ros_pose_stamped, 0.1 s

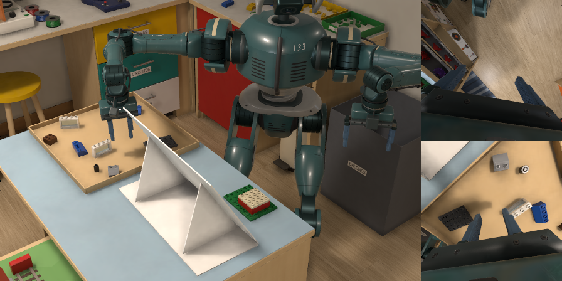R 394 -456 78, 0 1 -100, 42 -91 -1, 46. L 393 282 131, 0 0 -100, 0 100 0, 110. Base. Camera 1854 100 1079, -82 -15 -55, -18 98 0
right_pose: {position: {x: 0.3939, y: -0.4563, z: 0.0784}, orientation: {x: -0.977, y: -0.212, z: 0.001, w: 0.004}}
right_gripper: {position: 0.0456}
left_pose: {position: {x: 0.3929, y: 0.2821, z: 0.1313}, orientation: {x: -0.001, y: 1.000, z: 0.000, w: 0.000}}
left_gripper: {position: 0.1100}
base: {forward: 0.0000, left: 0.0000, turn_left: 0.000}

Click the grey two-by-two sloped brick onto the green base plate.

right_pose: {position: {x: 0.4386, y: -0.4793, z: 0.0794}, orientation: {x: -0.981, y: -0.195, z: 0.001, w: 0.004}}
left_pose: {position: {x: 0.3930, y: 0.2821, z: 0.1311}, orientation: {x: -0.001, y: 1.000, z: 0.000, w: 0.000}}
base: {forward: -0.0002, left: -0.0001, turn_left: 0.000}
